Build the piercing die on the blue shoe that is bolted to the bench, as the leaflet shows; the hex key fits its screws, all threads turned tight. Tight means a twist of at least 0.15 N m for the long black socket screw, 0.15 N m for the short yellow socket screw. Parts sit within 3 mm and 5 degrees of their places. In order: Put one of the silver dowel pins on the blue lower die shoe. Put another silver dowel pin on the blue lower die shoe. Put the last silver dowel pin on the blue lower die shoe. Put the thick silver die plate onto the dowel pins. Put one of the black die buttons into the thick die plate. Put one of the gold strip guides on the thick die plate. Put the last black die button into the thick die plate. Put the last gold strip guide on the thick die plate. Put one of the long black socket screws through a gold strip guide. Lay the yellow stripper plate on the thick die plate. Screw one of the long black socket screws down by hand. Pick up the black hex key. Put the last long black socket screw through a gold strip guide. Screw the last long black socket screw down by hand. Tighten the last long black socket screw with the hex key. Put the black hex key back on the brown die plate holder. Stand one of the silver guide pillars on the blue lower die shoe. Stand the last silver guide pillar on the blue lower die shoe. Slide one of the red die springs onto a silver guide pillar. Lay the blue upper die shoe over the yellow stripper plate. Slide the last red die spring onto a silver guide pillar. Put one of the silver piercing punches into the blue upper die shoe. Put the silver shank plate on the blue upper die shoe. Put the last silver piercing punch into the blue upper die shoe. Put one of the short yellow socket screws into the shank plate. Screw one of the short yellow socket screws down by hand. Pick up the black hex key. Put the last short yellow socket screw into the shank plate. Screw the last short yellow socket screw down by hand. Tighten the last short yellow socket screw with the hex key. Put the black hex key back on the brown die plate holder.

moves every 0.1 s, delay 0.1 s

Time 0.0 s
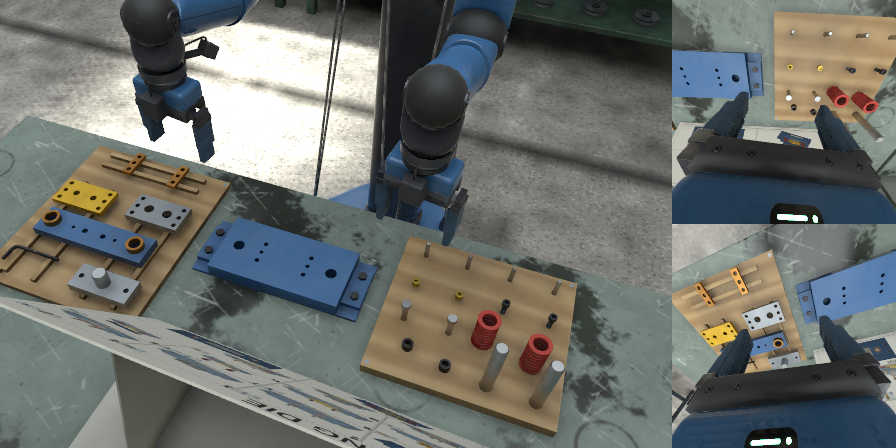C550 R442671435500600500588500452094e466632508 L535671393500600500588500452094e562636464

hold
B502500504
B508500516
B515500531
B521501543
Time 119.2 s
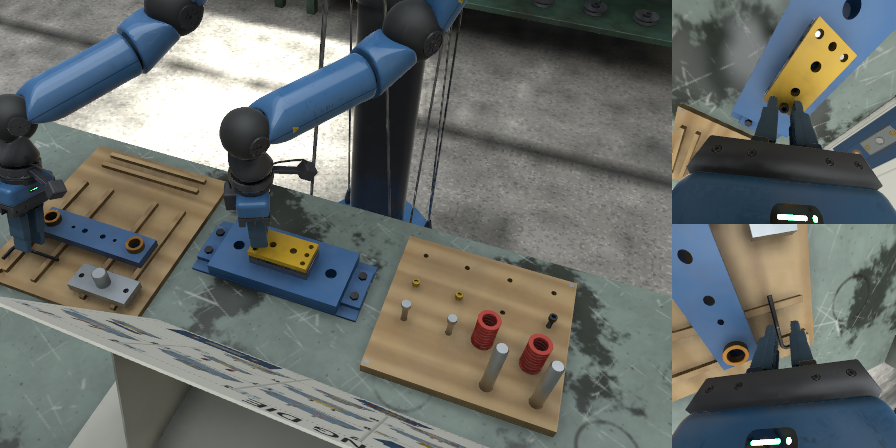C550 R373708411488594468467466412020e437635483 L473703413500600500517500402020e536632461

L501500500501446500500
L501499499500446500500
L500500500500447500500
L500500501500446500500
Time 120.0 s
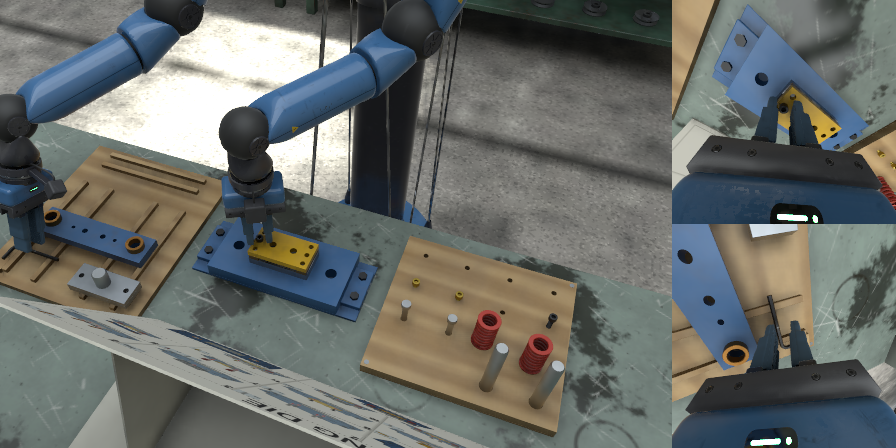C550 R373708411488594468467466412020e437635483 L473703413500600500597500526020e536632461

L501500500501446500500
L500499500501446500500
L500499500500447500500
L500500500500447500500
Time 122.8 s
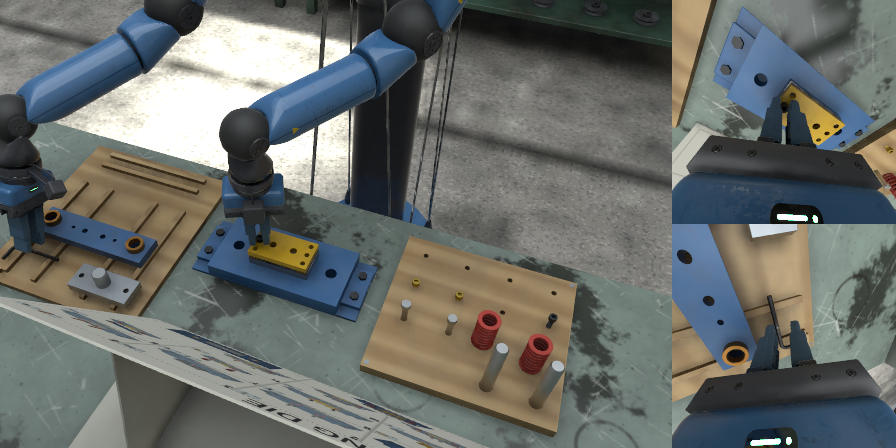C550 R373708411488594468467466412020e437635483 L473703412500600500600500499012e536631461

L500500502500554500500
L501500502500554500500
L501500501500554500500
L501500501500554500500
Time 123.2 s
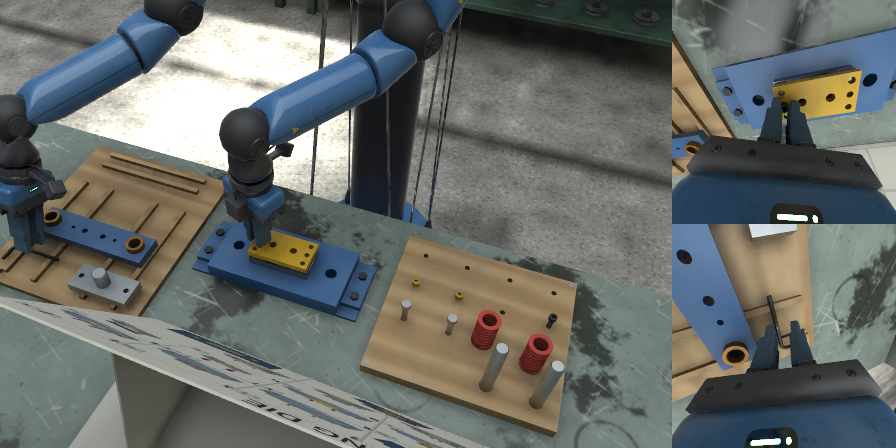C550 R373708411488594468467466412020e437635483 L473703412500600500567500425012e536632461

L501500501500554500500
L501500501499554500500
L501500501499553500500
L501500501500553499500
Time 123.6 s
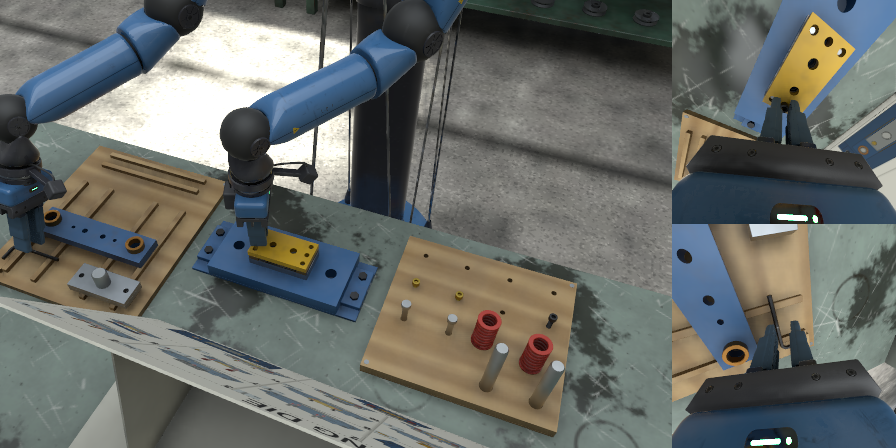C550 R373708411488594468467466412020e437635483 L473703413499600500490500401012e536632461

L501500501500554499500
L501500501499554500500
L501500501500554500500
L501500500500554500500
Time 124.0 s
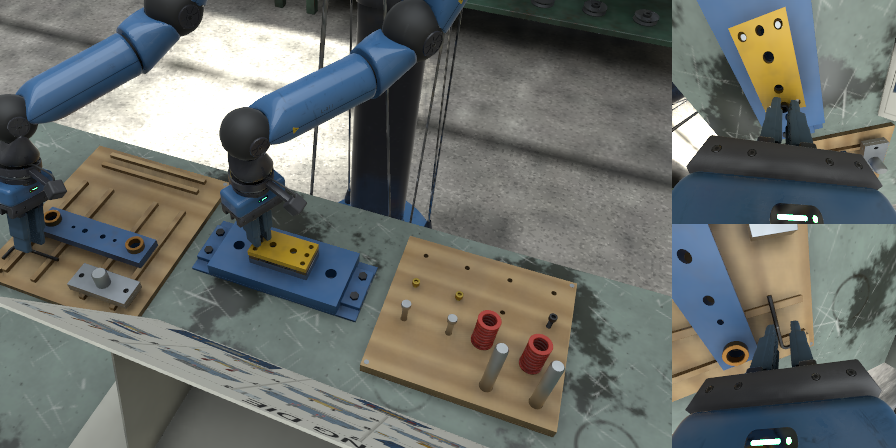C550 R373708411488594468467466412020e437635483 L473703413500600500420500440012e536632461

L501500500500554500500
L501500500499554500500
L500500500499554500500
L500500500500554500500
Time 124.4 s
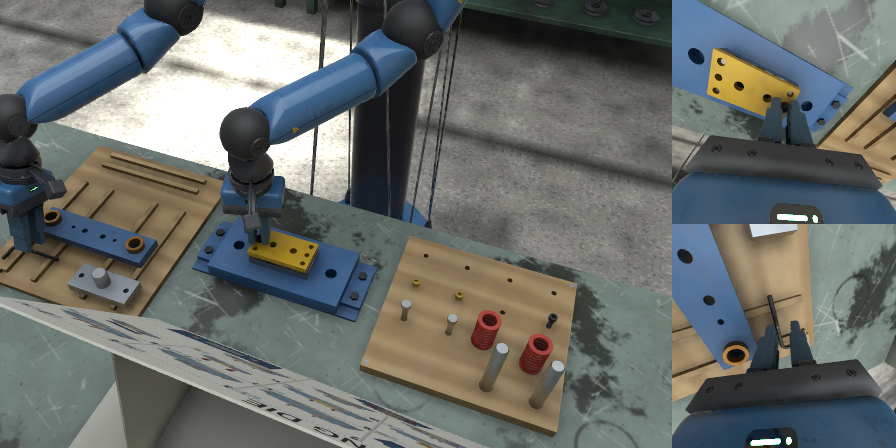C550 R373708411488594468467466412020e437635483 L473703413500600500402500519012e536632461

L500500500500541500500
L500500500500519500500
hold
hold
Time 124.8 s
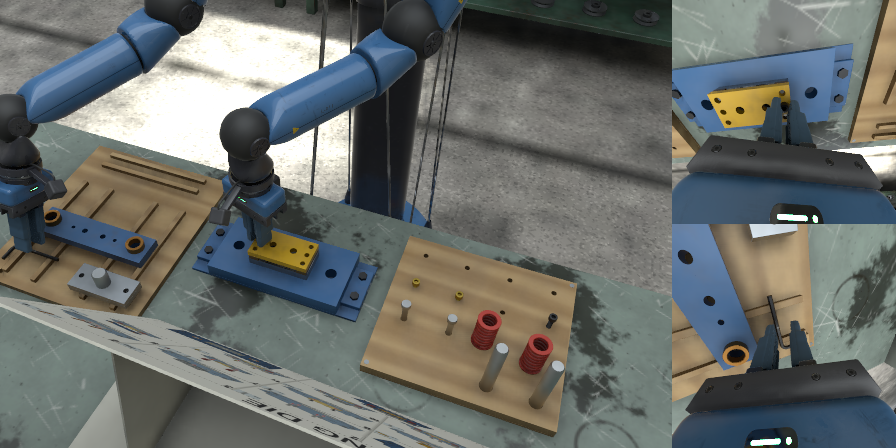C550 R373708411488594468467466412020e437635483 L473703413500600500422500562012e536632461

L500500500500500500510
L500500500500500500508
hold
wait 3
L500500500500496500500
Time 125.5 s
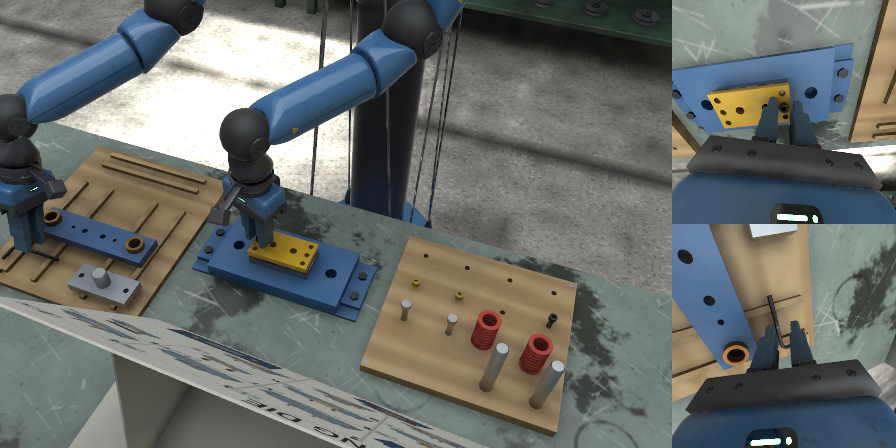C550 R373708411488594468467466412020e437635483 L473703413500600500422500562020e536632461

L500499501500478500500
L500499501500458500500
L500500500500449500500
L500500500500448500500
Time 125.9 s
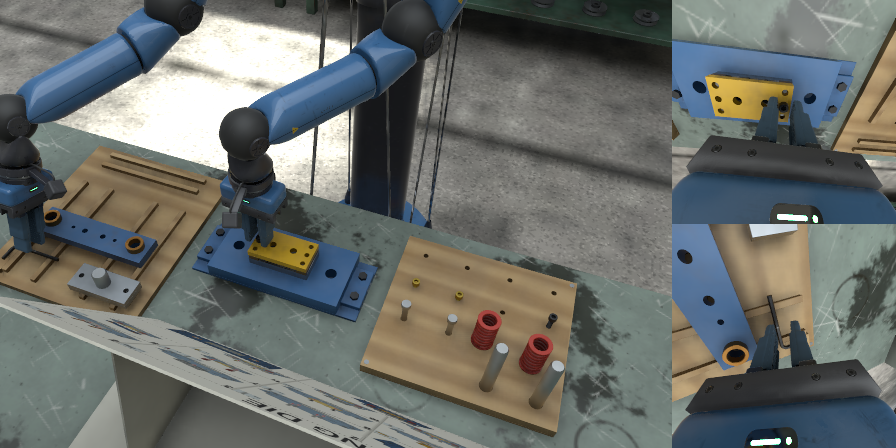C550 R373708411488594468467466412020e437635483 L473703413500600500405500533020e536632461

L500499500500448500500
L501500500500447500500
L501500500500447500500
L500500500500447500500
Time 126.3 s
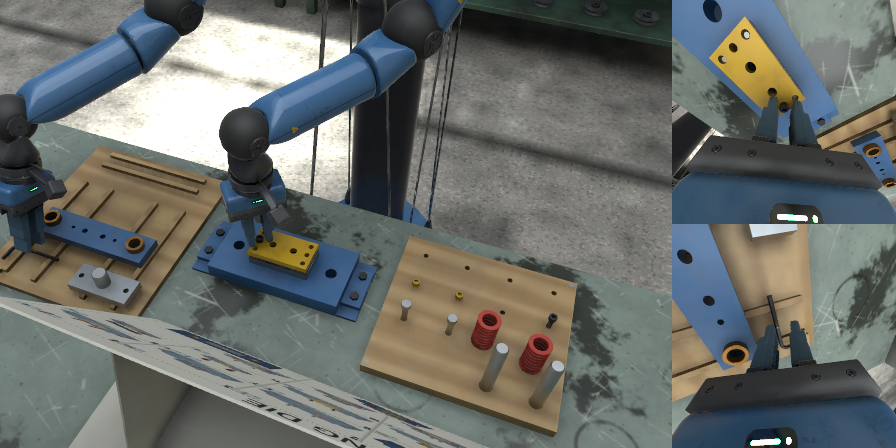C550 R373708411488594468467466412020e437635483 L473703413500600500411500454020e536632461

L500499500500447500500
L500499500501448501500
L500500501501448501500
L500500501500447500500
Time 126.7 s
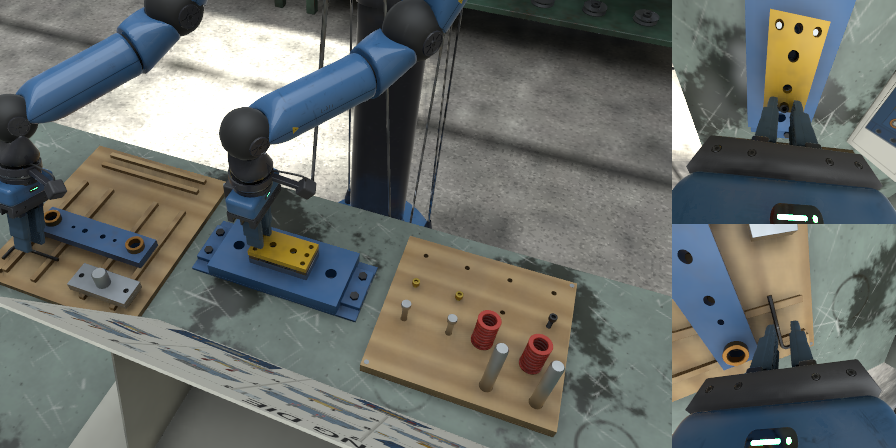C550 R373708411488594468467466412020e437635483 L473703413499600500472500404020e536632461

L500500500500447500500
L500500500501447500500
L500499500501447500500
L500499500500448500500
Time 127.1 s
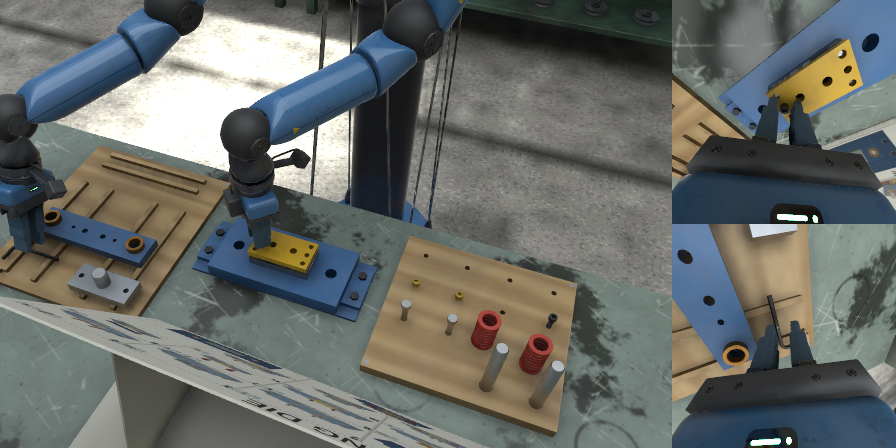C550 R373708411488594468467466412020e437635483 L473703413499600500550500414020e536632461

L501500500500448500500
L501500500500447500500
L500499500501447500500
L500499501501451500500
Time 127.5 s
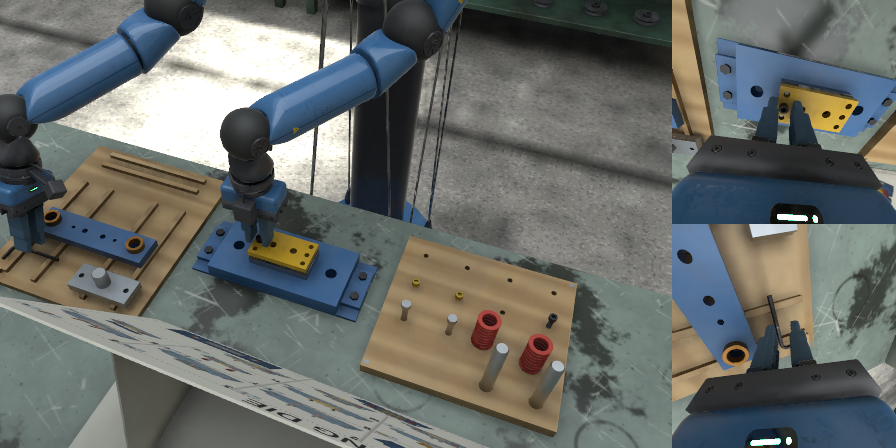C550 R373708411488594468467466412020e437635483 L473703413500600500597500477020e536632461

L500500500500470500500
hold
hold
L500499501500500500480
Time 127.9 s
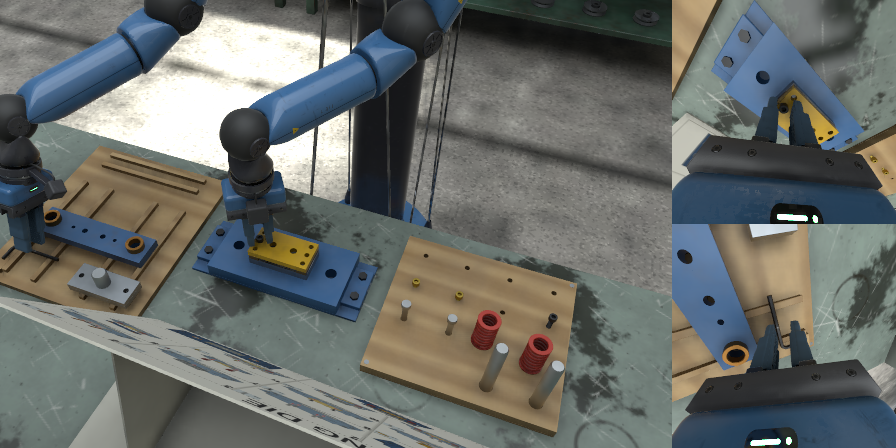C550 R373708411488594468467466412020e437635483 L473703413500600500597500524020e536632461

hold
hold
hold
hold
hold
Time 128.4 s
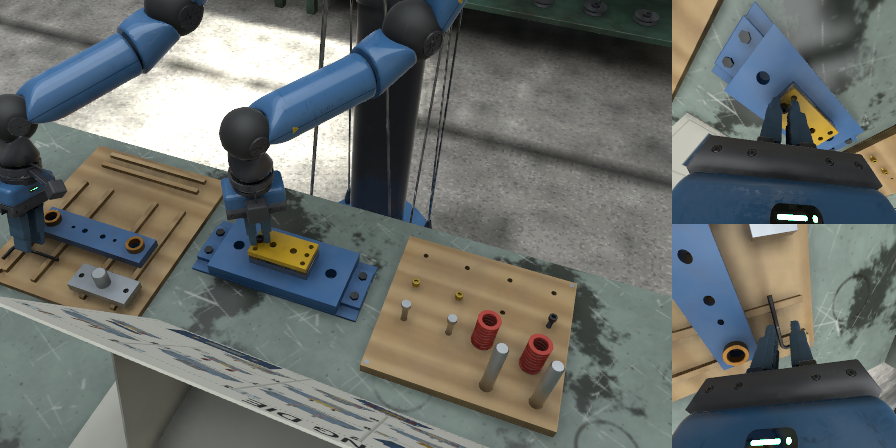C550 R373708411488594468467466412020e437635483 L473703413500600500597500524012e536632461

L501500500500504500500
L501500500500523500500
L501500500500542500500
L500500500500550500500
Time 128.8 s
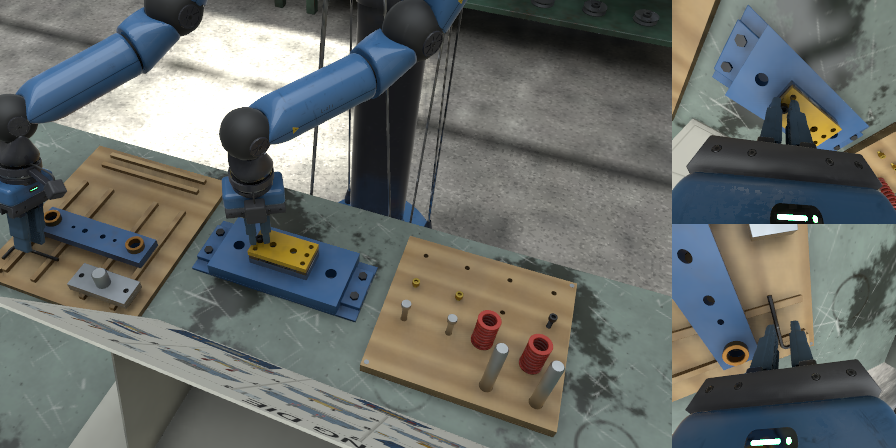C550 R373708411488594468467466412020e437635483 L473703413500600500600500508011e536632461

L500500500499552500500
L500500500499553500500
L500500500500553500500
L500500500500553500500
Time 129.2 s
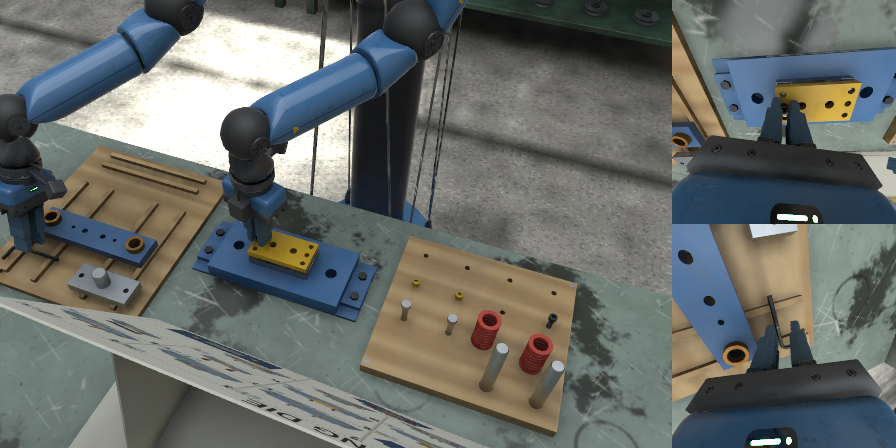C550 R373708411488594468467466412020e437635483 L473703413500600500576500435011e536632461

L499500500500552500500
L499500500500553500500
L499500500499553500500
L499500501499552500500
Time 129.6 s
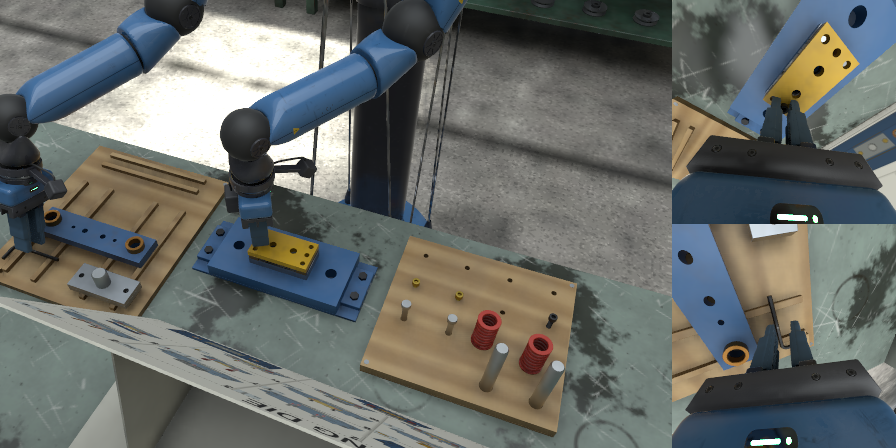C550 R373708411488594468467466412020e437635483 L474703413500600500505500400011e536631461

L499500501500552500500
L499500501500553500500
L499500501500553501500
L500500502500553501500
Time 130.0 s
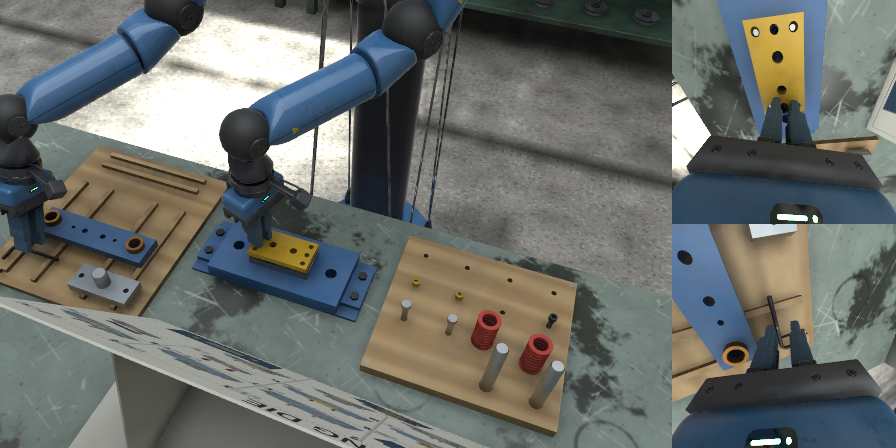C550 R373708411488594468467466412020e437635483 L473703412500600500431500427011e535631461

L500500502500553500500
L500500502500552500500
L500500502500552500500
L500500502500553500500
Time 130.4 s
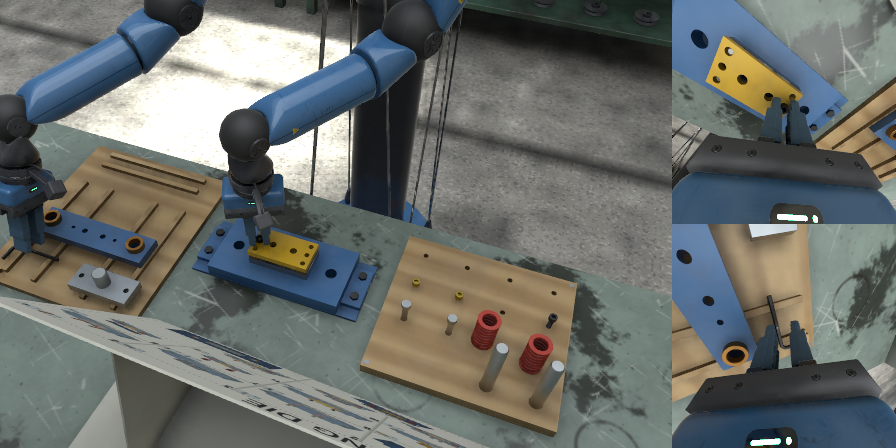C550 R373708411488594468467466412020e437635483 L473703412500600500400500499011e536632461

L500500502500549500500
L500500501500530500500
hold
L500500500500502501500
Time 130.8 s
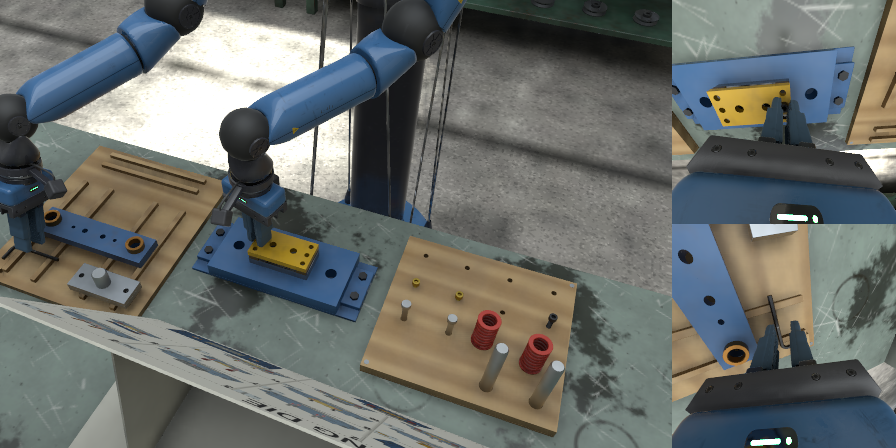C550 R373708411488594468467466412020e437635483 L473703413500600500421500561010e535631461

hold
L500500500500500500500
hold
hold
R501507502 L500499500500500500510
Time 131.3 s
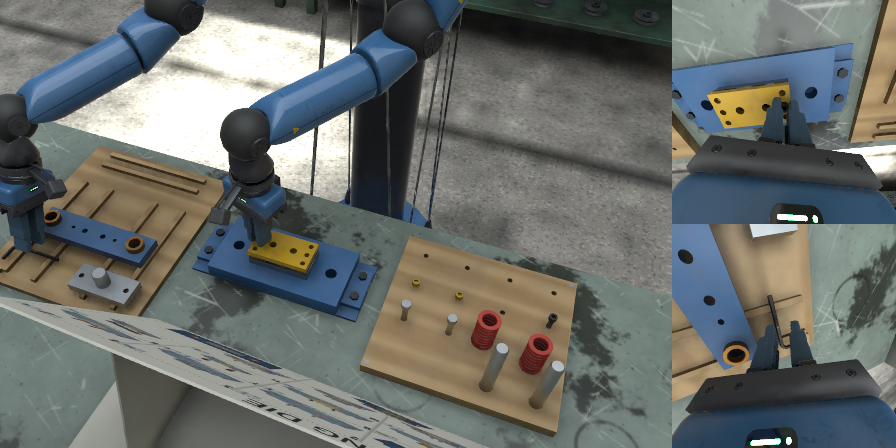C550 R373708411488594468467466412020e437635483 L473703413500600500422500562010e536632461

R502514504500499500500 L500498501
R501515502
R500512499500500500480 L500496501
R500506498 L502489500
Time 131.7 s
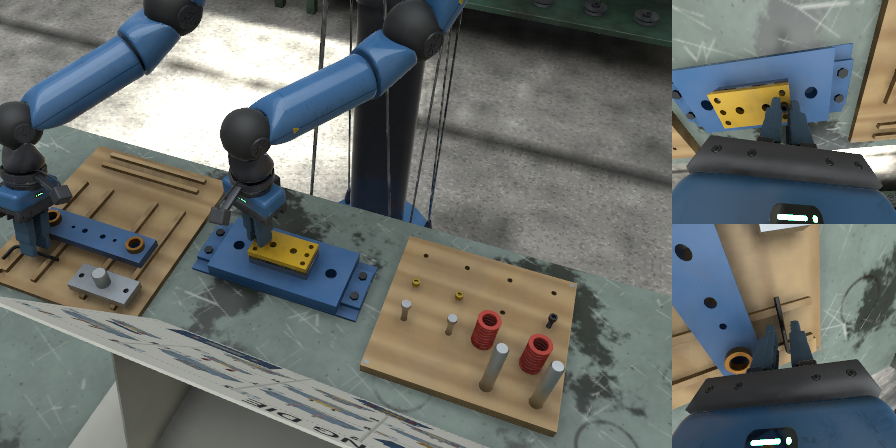C550 R373713412488594468468466412020e436634483 L473703413500600500422500562019e536632461

R500501499 L504484499500500500509
R500500500 L511488496500496500500
R500501500 L520496494500490500500
L532501491500485500500
